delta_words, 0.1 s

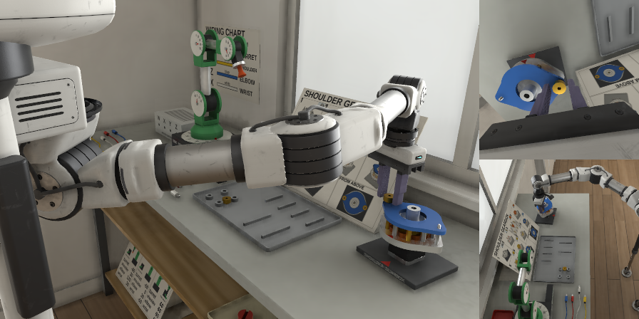R 325 407 850, 0 100 1, -47 -1 88, 33. Base. Camera 538, 0 36 93, 100 0 0

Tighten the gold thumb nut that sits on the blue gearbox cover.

R right 0 ccw 6 close 22 B500500500
